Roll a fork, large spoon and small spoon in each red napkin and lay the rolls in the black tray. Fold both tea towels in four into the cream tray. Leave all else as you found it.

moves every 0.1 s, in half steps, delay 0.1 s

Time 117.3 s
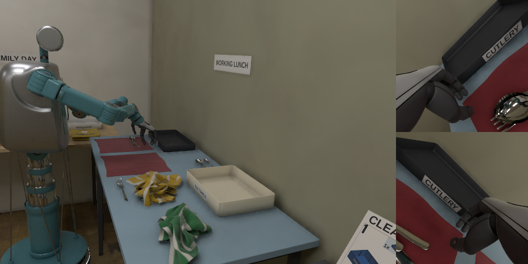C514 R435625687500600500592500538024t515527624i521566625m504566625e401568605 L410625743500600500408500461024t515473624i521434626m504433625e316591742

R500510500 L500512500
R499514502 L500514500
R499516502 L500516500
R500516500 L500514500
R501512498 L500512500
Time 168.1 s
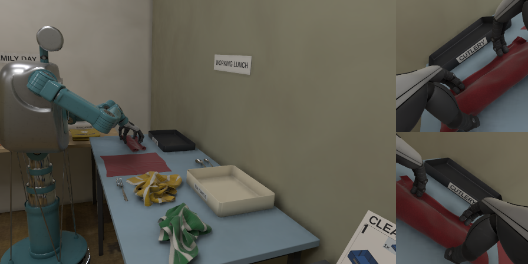C514 R411626689493599516592500538064t515507624i521586625m504587625e398576599 L397628720506599485408500461064t515493624i521414626m504414626e303601735

hold
hold
hold
R500504500 L500504500
R500508500 L500506500
R500510500 L500508500
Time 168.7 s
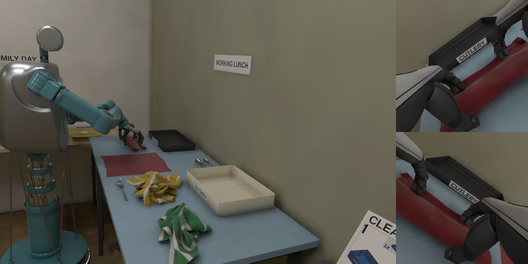C514 R411628689493599516592500538064t515507624i521586625m504587625e397577599 L397628720506599484408500461064t515493624i521414626m504414626e302601735

R500510500 L500508500
hold
hold
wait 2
R500502500 L500502500
hold
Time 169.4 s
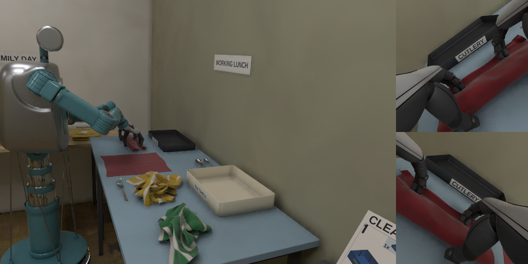C514 R411630689493599516592500538064t515507624i521586625m504587625e396578599 L396630720506599484408500461064t515493624i521414626m504414626e302601735

R500504500 L500504500
hold
hold
hold
Rt500505500i500494500m500495500 Lt500495500i500503500m500505500
hold
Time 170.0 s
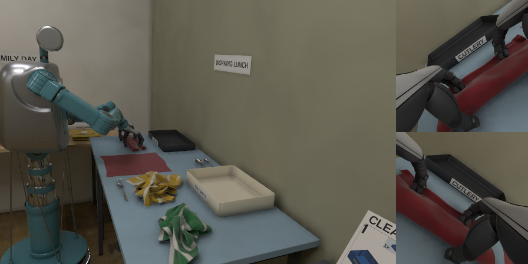C514 R411630689494599516592500538064t515507624i521586625m504586625e396578599 L397630720507599484408500461064t515493624i521414626m504414625e302601735

Rt500505500m500495500 Lt500495500i500503500m500505500
Rt500505500i500495500m500495500 Lt500496500i500504500m500505500
Rt500504500i500495500m500495500 Lt500496500m500505500
Rt500504500i500495500m500495500 Lt500496500i500504500m500505500
Rt500504500i500495500m500495500 Lt500496500i500505500m500505500
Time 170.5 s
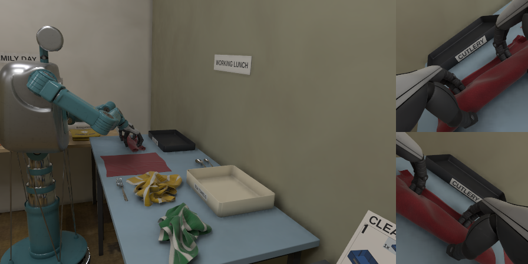C514 R411630689494599516592500538047t515515624i521576625m504578625e396578599 L397630720507599484408500461050t516485624i521420626m504421625e302601735

Rt500504500i500495500m500495500 Lt500496500i500505500m500505500
R500502500t500504500i500495500m500496500 Li500506500m500505500
Rt500504500i500496500m500496500 Lt499496500i500506500m500505500
Rt500504500i500496500m500496500 Lt499496500i500507500m500505500
Rt500504500i500495500m500496500 Lt500495500i500507500m500505500
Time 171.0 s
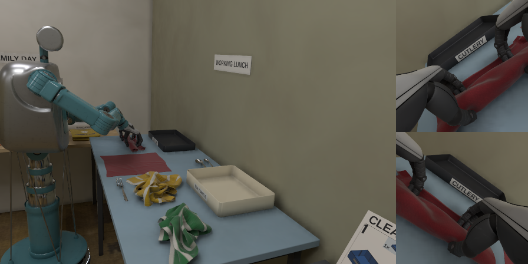C514 R411630689494599516592500538036t515520624i521570625m504572625e396578599 L397630720506599484408500461040t515482625i521427626m504426625e302601735

R500504500t500504500m500496500 Lt500495500i500507500m500505500
Rt500504500i500495500m500496500 Lt500495500i500508500m500505500
R500502500t500504500i500495500m500496501 Lt500494500i500508499m500505500
Rt500505500i500495500m500496501 L500502500t500493500i500509499m500506500
Ri500495500m500496501 L500502500t500492499i500505499m500506499
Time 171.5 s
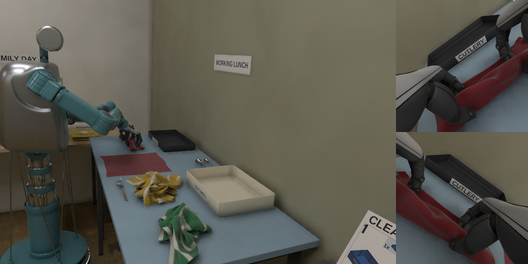C514 R411630689494599516592500538025t516525624i521563625m504567625e396578599 L397630720507599484408500461031t515479625i521435626m504431626e302601735

Rt499505500i500495500m500495500 Lt500497499i500503499m500506499
Rt499505500i500495500m500495500 L500502500m500506499
Rt500505500i500495500m500495500
Rt500506500i500494500m500495500 Lm500506500
R498502499t500506500i500494500m500495500 Lm500506500
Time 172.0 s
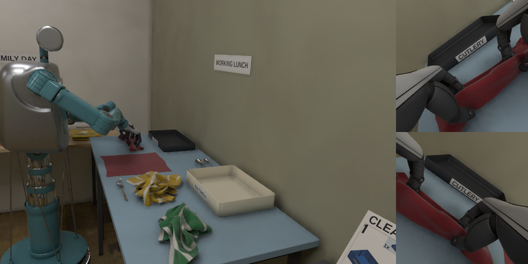C514 R411630690494599516592500538012t515531625i521555626m504560625e396578599 L397630720506599484408500461024t515477625i521439625m504437626e302601735

Rt500506499i500493499m500495500 Lm500506500
Rt500508499i500492498m500495500 Lm500507499
Rt500504499m500494500 Lm500507499
Rt500505499i500497499m500499499 Lm500507499
R500504500t501511497i499493498m500497498 Lt500496500i500501500m500502499
